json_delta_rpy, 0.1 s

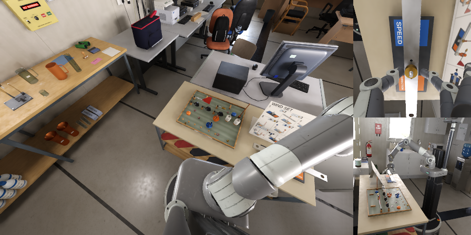R 384 -517 100, 0 0 -100, 95 -31 0, 41, tips 0 -33 176, 30 124 157, 0 31 179, -30 125 157. Base. Camera 7 174 924, 52 14 -85, 25 -97 0

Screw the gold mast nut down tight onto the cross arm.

{"arm": {"position": {"x": 0.0, "y": 0.3, "z": 0.1}, "rotation": {"roll": 0.0, "pitch": 0.0, "yaw": 11.6}}}
